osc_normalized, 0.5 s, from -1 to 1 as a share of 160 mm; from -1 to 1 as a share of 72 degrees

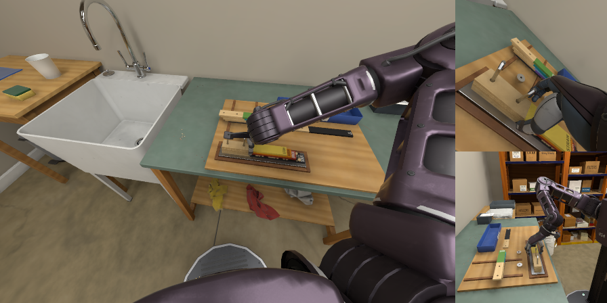R 442 -152 911, 0 0 -100, 94 -33 0, 46, tips 13 10 104, 20 68 106, 5 68 105, -9 34 55, -18 33 50. Base. Camera 125 -16 1305, 61 -11 -79, -18 -98 0

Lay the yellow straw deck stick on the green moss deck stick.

[-0.002, 0.003, -0.003, 0.000, 0.000, 0.000, 0.62, 0.000, 0.077, 0.000, 0.000, -0.098, 0.001, 0.001, -0.099, 0.000, 0.000, 0.000, 0.000, 0.000, 0.000, 0.000, 0.000, 0.000, 0.000]
